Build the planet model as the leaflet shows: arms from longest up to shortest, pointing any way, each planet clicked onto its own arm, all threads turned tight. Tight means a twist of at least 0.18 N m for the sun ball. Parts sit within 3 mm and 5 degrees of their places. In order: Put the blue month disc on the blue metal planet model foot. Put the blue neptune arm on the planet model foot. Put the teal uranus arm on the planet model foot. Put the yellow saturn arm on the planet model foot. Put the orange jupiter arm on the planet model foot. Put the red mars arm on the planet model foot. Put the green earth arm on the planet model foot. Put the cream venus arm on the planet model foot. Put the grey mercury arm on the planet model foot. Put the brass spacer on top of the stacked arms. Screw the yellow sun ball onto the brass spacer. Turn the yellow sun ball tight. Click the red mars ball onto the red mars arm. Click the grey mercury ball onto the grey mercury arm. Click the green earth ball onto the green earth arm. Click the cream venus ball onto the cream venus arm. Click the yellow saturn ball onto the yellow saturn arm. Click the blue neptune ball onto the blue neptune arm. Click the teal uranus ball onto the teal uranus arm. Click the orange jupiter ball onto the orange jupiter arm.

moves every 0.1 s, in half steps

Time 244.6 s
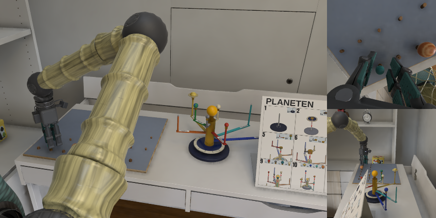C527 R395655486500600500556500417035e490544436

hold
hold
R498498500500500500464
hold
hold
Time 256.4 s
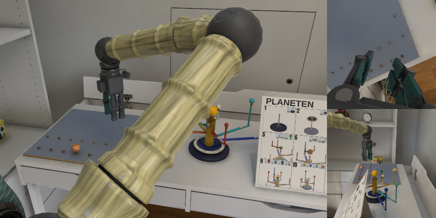C527 R454626486500600501556500417046e538536404

R394528480e440490546
R397534482e438494547
R400538480e436498547
R405550483e436504549
R419560485e440512548
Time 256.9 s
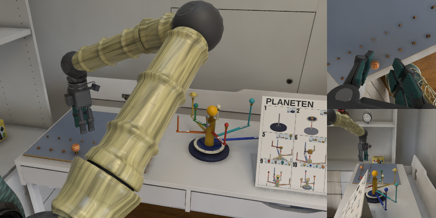C527 R426637481500600500556500417046e521535417

R447558490e459518538
R474548495
R492526499
hold
R500500500
hold
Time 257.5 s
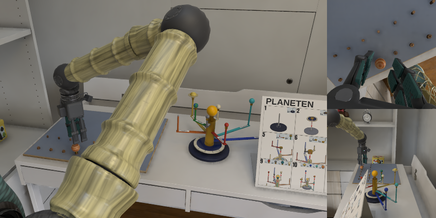C527 R421645480500600500556501417046e514537423

hold
hold
R500500500
R502500500
hold
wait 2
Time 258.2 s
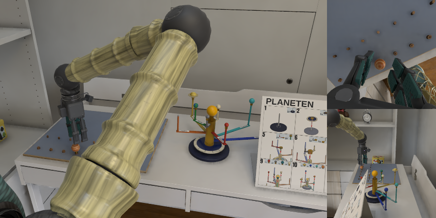C527 R421645480500600500556501417046e515538423

R498522500
R498544500498502500500e494520515
R500550500e494526517
R502540500500500500500e496520514
R500522498
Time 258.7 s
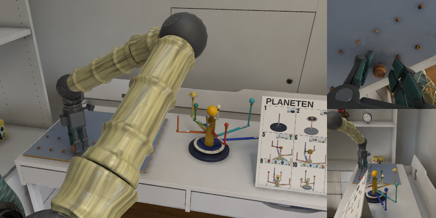C527 R421656480500600500556500417046e513542426

hold
hold
R500498500500500500460
R500500500500500500460
R500500500500500500460
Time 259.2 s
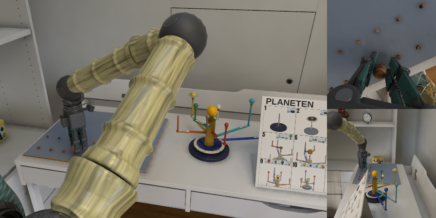C527 R421656480500600500556500417029e513542426

R500500500500500500490
R500500500500500500490
R498500500500500500490
hold
hold
R500500500
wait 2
R500484500
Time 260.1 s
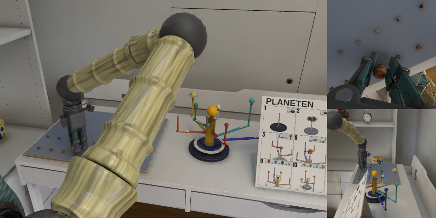C527 R421656480500600500556500417029e513542426

R504468500
R526452503e525484477
R549446508e544488467
R573448510e557490458
R587454512e564494453
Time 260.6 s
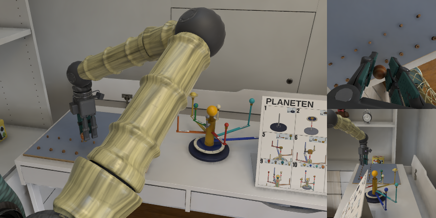C527 R431644482499600500556500417029e522538419

R595460515e564500453
R597464515e562502453
R597468515e558506454
R597470515e556508454
R597472515e551510456
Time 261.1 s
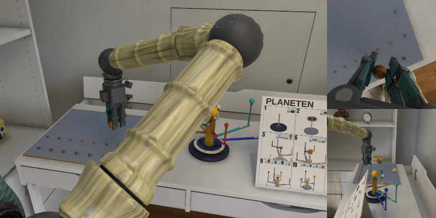C527 R458634486499600500556500417029e540540406

R599474515e547510457
R599474515e545512459
R599472517e543512461
R599474515e539512462
R599474515e534512464
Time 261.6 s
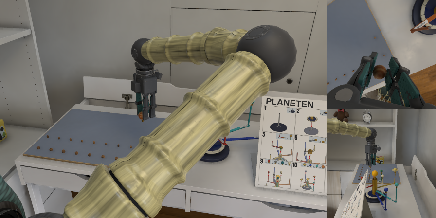C527 R485627490499600500556500417029e553543394

R597474515e532514467
R597474515e528512469
R597474515e525512473
R591474514e521512476
R571480512e514508483
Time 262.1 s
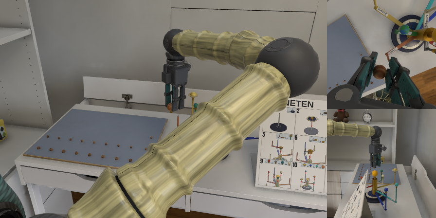C527 R514620495499600500556500417029e561547386

R547488507e507504491
R522492504e502500496
hold
R498500500
hold
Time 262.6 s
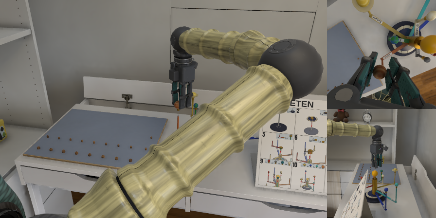C527 R519619496500600500556500417029e562548384

hold
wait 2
R496498498
hold
R498498500
hold
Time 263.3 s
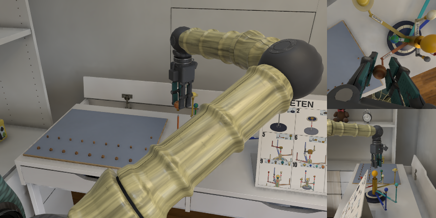C527 R519619496500600500556500417029e562547384

hold
R499504490
R498508480500500502500
R500510484
R499512494
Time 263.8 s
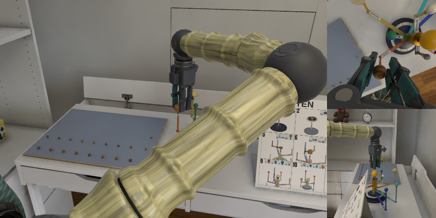C527 R519621493499600500556501417029e564548382

R498514500
R498512500
hold
hold
R500500500
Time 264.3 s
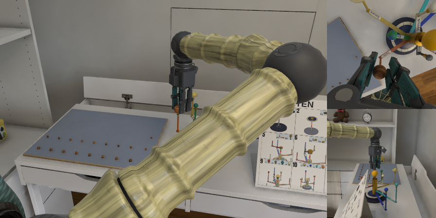C527 R519622493499600500556501417029e564549382

R500494498
hold
R498500500
R498506502
R500508500e504510502
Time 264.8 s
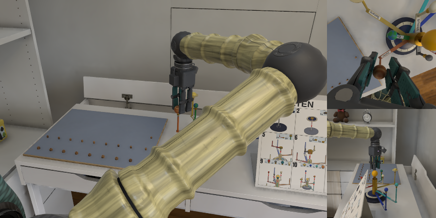C527 R519622493499600500556500417029e564548382

hold
hold
hold
R498508500
R498516500
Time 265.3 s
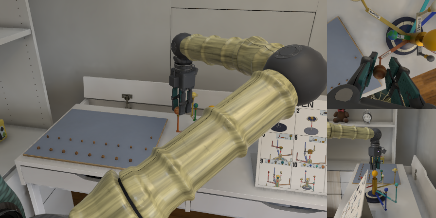C527 R519623493499600500556501417029e564550382

R498520500
R498528500
R498528500
hold
hold
R500518498
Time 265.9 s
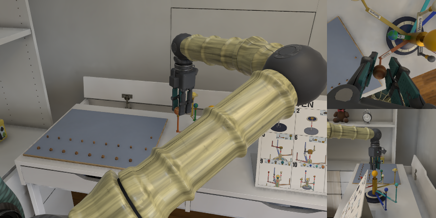C527 R519624493498600500556501417029e564550382

R500510498
R498502500
R498496500
R498494500
hold
hold
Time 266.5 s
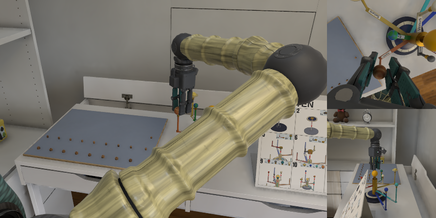C527 R519623493498600500556501417029e564549382

R498494500500500500514
hold
hold
hold
hold
